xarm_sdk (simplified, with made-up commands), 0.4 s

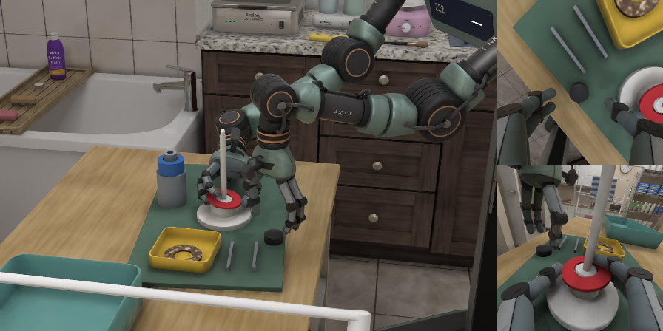R 651 47 54, 35 91 -22, 93 -31 19, 49, tips 0 -33 145, 12 27 146, -12 39 147. L 602 162 63, 0 1 -100, 44 -90 -1, 72, tips 0 45 145, 12 -43 147, -12 -45 147. Base. Camera 1071 1344 757, -30 -85 -42, -94 34 0
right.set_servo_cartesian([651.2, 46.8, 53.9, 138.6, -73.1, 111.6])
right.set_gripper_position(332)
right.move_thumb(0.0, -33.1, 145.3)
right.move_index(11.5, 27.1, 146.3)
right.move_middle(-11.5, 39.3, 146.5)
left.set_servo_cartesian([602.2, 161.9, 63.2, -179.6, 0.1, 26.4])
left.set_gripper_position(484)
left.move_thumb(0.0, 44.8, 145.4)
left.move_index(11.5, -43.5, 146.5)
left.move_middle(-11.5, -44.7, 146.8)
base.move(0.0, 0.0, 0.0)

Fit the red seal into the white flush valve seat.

right.set_servo_cartesian([651.1, 46.9, 54.3, 138.4, -73.1, 111.8])
right.set_gripper_position(349)
right.move_thumb(0.0, -35.2, 145.4)
right.move_index(11.5, 28.8, 146.5)
right.move_middle(-11.5, 41.4, 146.4)
left.set_servo_cartesian([602.3, 161.8, 63.0, -179.6, 0.1, 26.4])
left.move_thumb(0.0, 45.1, 145.4)
left.move_index(11.5, -43.8, 146.5)
left.move_middle(-11.5, -44.8, 146.8)
base.move(0.0, 0.1, 0.0)
